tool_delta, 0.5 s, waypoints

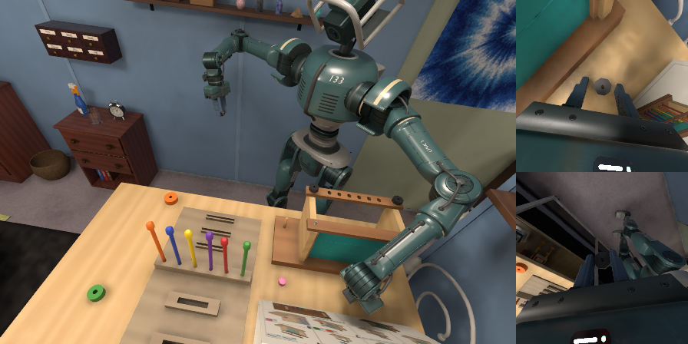R -116 541 941, 16 98 -13, 60 0 80, 29. L 360 704 250, 39 90 18, 42 0 -91, 48. Base. Camera 719, 6 69 72, 100 -9 0

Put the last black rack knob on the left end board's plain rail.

R500500500500500500471 L500500501500500499452 B500500500
